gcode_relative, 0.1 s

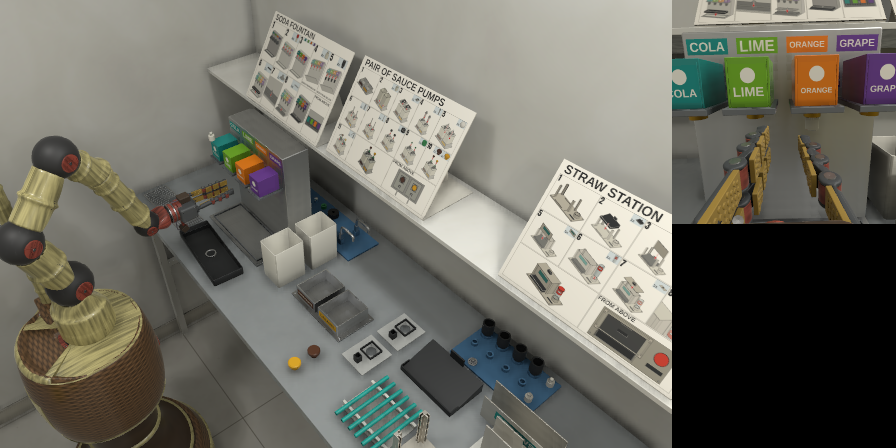R 587 103 229, 100 -2 0, -2 -100 2, 32. Base. Camera -63 -1340 1398, 46 60 -65, 78 -62 -2

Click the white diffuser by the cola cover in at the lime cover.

G91 G1 X-3.2 Y17.7 Z8.6 A0.1 B-0.2 C-3.7 S32.3
